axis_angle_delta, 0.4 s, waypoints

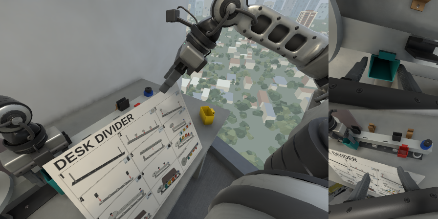R 379 -294 1066, 44 37 -82, 64 -77 0, 64. L 463 45 868, 1 0 -100, 22 -98 0, 72. Base. Head -40 38. Camera 106 -56 1249, 60 -51 -62, -64 -76 0

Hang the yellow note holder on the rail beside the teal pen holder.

right position: 0.0 0.0 0.0
left position: 0.0 0.0 3.9; rotation: -0.03 0.36 -0.93 0.1
base: 0.0 0.0 0.0
